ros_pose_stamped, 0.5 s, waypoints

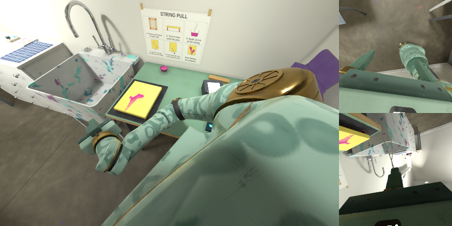R 462 -25 194, 95 -4 -29, 3 100 -4, 0. L 326 378 226, 0 0 -100, 0 -100 0, 110. Base. Head -49 55. Camera 106 -54 563, 38 -43 -82, -75 -66 0
right_pose: {position: {x: 0.4621, y: -0.0250, z: 0.1936}, orientation: {x: -0.001, y: 0.804, z: -0.026, w: 0.593}}
right_gripper: {position: 0.0000}
left_pose: {position: {x: 0.3258, y: 0.3781, z: 0.2257}, orientation: {x: -1.000, y: 0.000, z: -0.002, w: 0.001}}
left_gripper: {position: 0.1100}
base: {forward: 0.0000, left: 0.0000, turn_left: 0.000}
head: {pan: -0.852, tilt: 0.961}

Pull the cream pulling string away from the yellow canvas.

right_pose: {position: {x: 0.5243, y: -0.1434, z: 0.3355}, orientation: {x: 0.048, y: 0.779, z: -0.038, w: 0.624}}
base: {forward: 0.0000, left: -0.0001, turn_left: 0.000}
head: {pan: -0.850, tilt: 0.961}
